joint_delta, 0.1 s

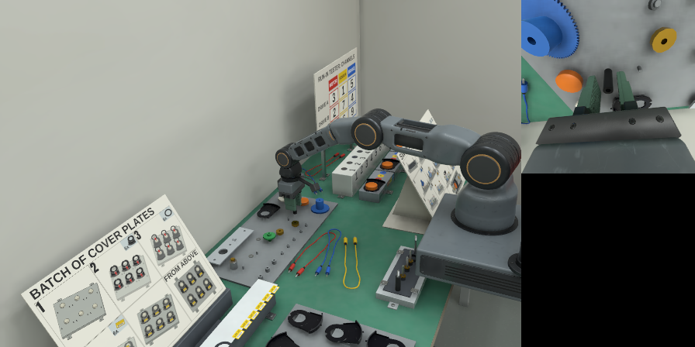R joints 8 78 43 0 59 -8, 674 -87 45, 0 0 -100, -1 100 0, 29. Torso joints 580. Base. Camera -53 1154 878, 51 -74 -44, -85 -52 -11

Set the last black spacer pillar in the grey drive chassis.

R500500500500499500477 B500500500
